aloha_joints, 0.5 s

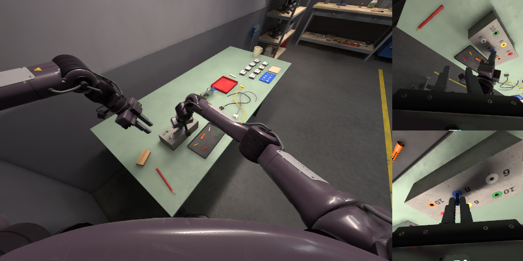R joints 63 -5 -66 44 -56 -40 87, 635 105 98, 37 18 -91, -44 90 0, 8. L joints 122 62 -125 106 -57 33 53, 478 210 272, 0 -49 -87, 100 4 -2, 30. Torso joints 842. Camera 132 4 697, 62 1 -79, 2 -100 0
[2.136, 1.075, -2.181, 1.858, -0.998, 0.572, 0.924, 0.27, 1.099, -0.096, -1.148, 0.773, -0.974, -0.702, 1.520, 0.08, 0.842]

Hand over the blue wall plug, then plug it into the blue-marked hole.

[2.132, 1.069, -2.181, 1.848, -0.997, 0.577, 0.921, 0.27, 1.085, -0.106, -1.167, 0.735, -0.928, -0.683, 1.486, 0.00, 0.842]
